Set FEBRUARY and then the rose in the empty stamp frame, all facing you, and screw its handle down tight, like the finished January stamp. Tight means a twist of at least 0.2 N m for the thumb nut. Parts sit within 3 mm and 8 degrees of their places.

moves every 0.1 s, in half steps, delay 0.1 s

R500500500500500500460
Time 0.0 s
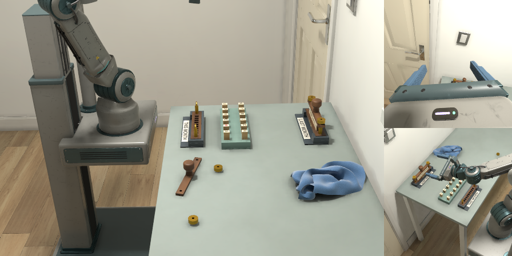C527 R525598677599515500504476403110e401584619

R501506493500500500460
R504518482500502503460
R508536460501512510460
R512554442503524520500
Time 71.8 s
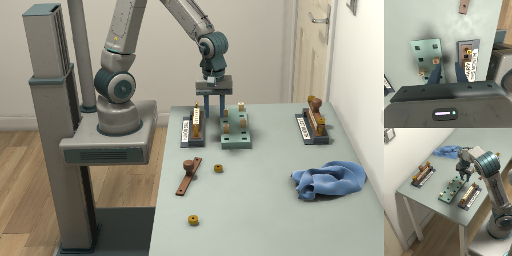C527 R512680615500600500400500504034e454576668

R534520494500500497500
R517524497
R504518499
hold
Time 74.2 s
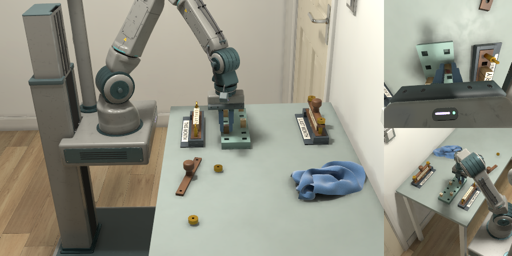C527 R519691614501600500400501504017e471583669

R487426499e445474499
R472430500
R458446500
R434464499
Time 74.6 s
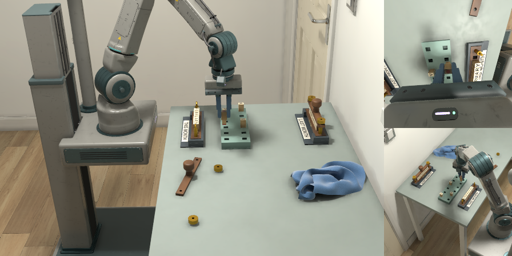C527 R516678614502600500400502504017e460578669

R417480499
R418498500
R432512500e384494393
R455528500e440502441
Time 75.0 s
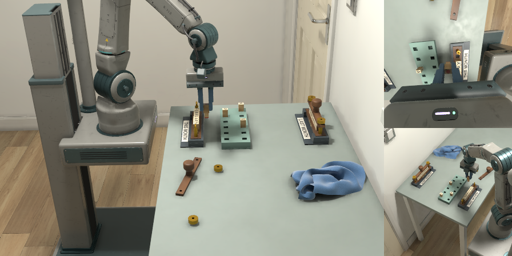C527 R501673614502600500400502504017e435572655

R470540502e499500499
R487546504
R497542503e565500562
R501526501
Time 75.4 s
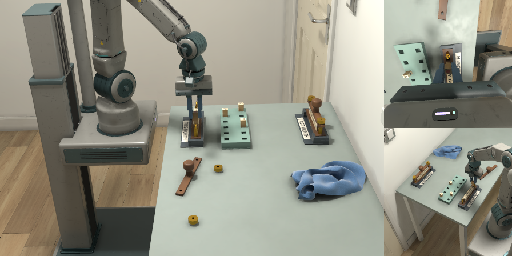C527 R494681614501600500400501504017e431572651

hold
hold
hold
R500500500
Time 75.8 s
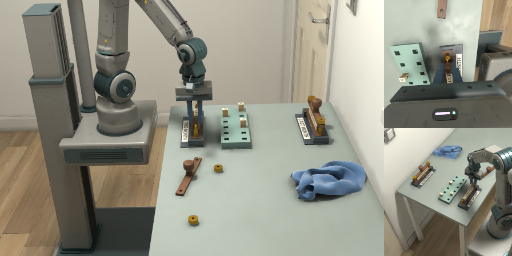C527 R494684615501600500400501504017e437572657

hold
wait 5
R500502500
R500506500
R500510500
